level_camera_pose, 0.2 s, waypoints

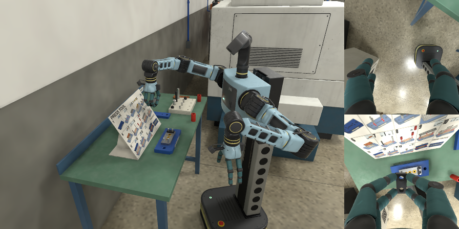R -128 587 1242, 0 100 1, 42 0 91, 17, tips 19 -17 130, 19 16 130, -19 16 130, -19 -17 130. L 211 657 746, 0 100 0, -17 0 99, 112, tips 19 66 131, 19 -66 131, -19 -66 131, -19 66 131. Base. Camera 1738, -1 47 88, 100 3 0
R468647560500600501542500591017t500500500i500500500m500500500r500500500 L553664436500600500483500599112t500500500i500500500m500500500r500500500 B500500500

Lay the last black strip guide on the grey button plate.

R472660558500600501537500593002t500509497i500485494m500486494r500515494
